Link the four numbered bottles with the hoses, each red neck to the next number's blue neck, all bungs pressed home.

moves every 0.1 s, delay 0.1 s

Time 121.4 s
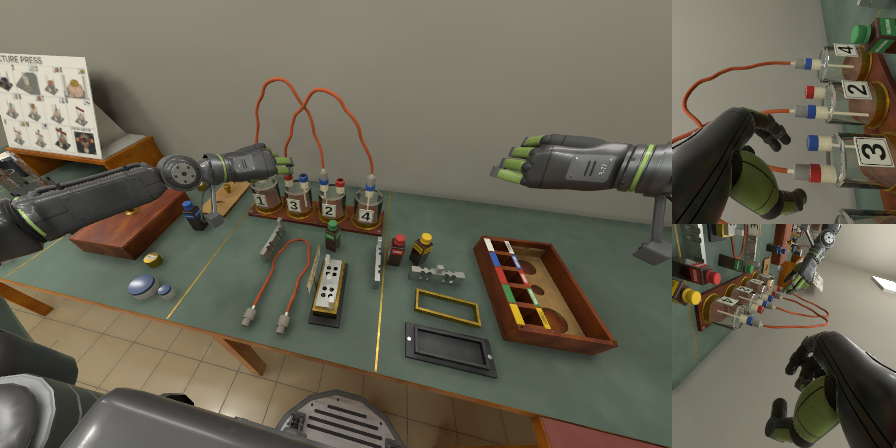C545 R581558341500544590400498501018t517524606i517570608m507543574r490540566l478539559e633546230 L462582377519560578406534497055t515488624i523418626m506419626r490459564l478461560e379555285 E513545

L501492492493490493500
L501490492493489493500
L501488492493488492500
L502486491492487491500
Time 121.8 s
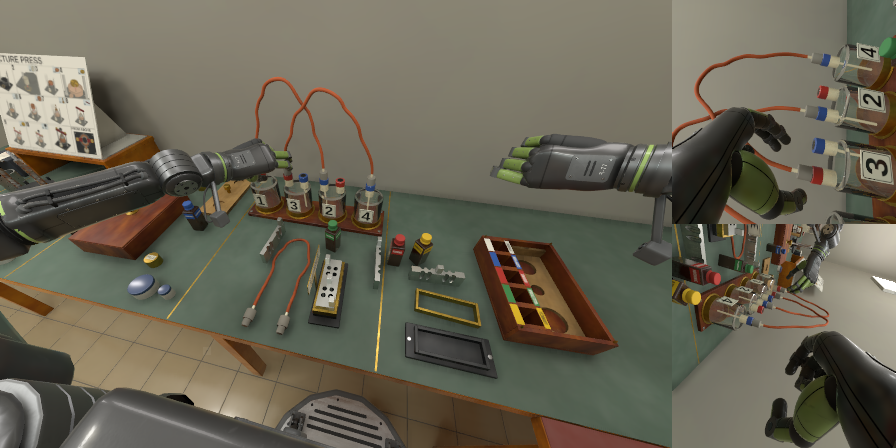C545 R581558341500544590400498501018t517524606i517570608m507543574r490540566l478539559e633545230 L462579374514566574411542480055t515488624i523418626m506419626r490459566l478461560e378553283 E513545

L503484491491486491500
L504482491491486490500
L506480490491486490500
L507478490491486491500
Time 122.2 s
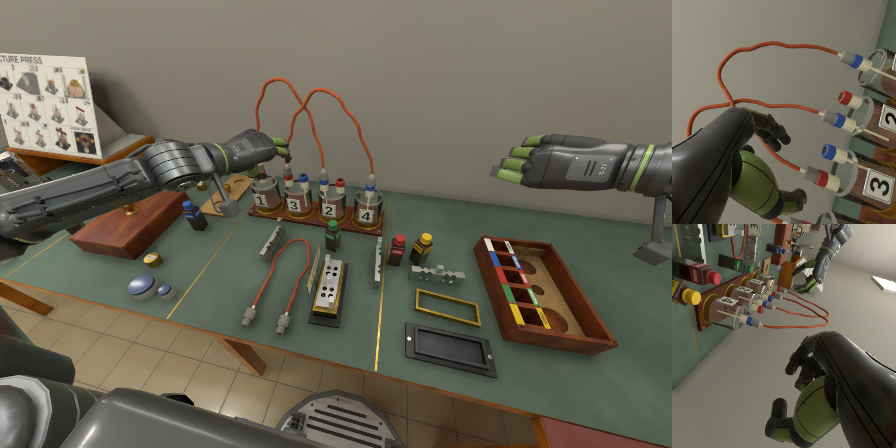C545 R581558341500544590400498501018t517524606i517570608m507543574r490540566l478539559e633546230 L464571369508575566427549453055t515488624i523418626m506419626r490459566l478461560e378553284 E513545

L508477489491486491500
L509475489491487490500
L509473489492487490500
L511470489492486491500
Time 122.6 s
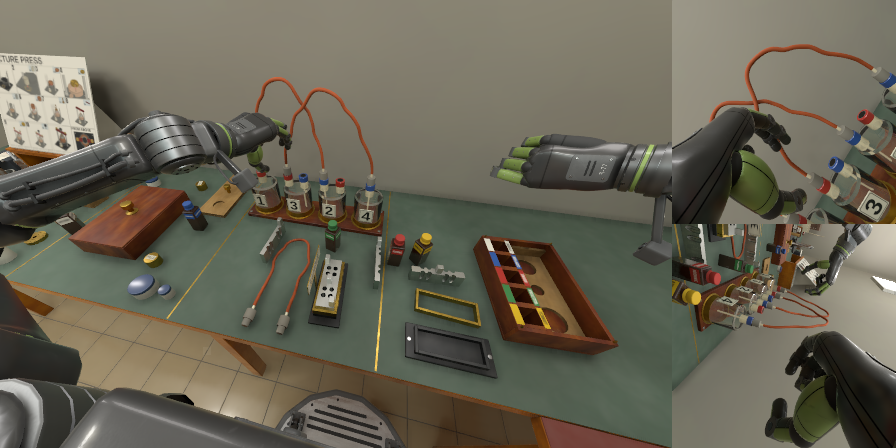C545 R581558341500544590400498501018t517524606i517570608m507543574r490540566l478539559e633546230 L467562365507581558443551435055t515488624i523418626m506419626r490459566l478461560e381551288 E513545

L513468489491486491500
L514465489490486491500
L514465489491487492500
L513469490493489493500
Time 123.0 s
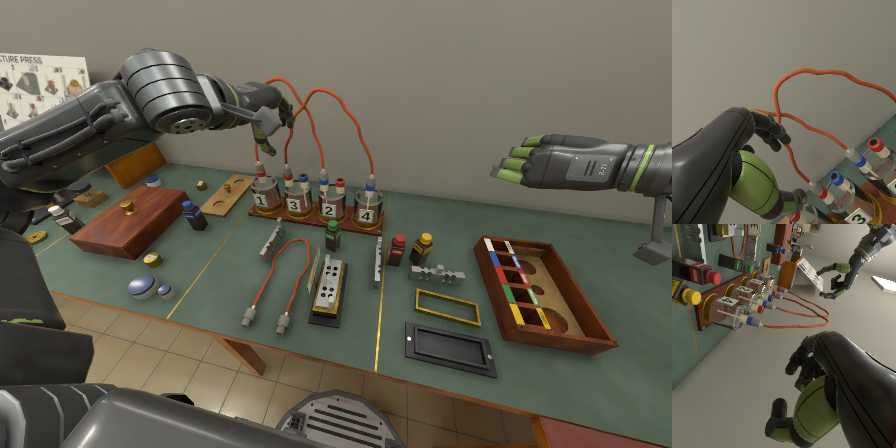C545 R581558341500544590400498501018t517524606i517570608m507543574r490540566l478539559e633546230 L472548360507588548466547419055t515488624i523418626m506419626r490459566l478461560e389545298 E513545

L510474492495492494500
L507480493496494496500
L504487495497496498500
L501493498499498499500
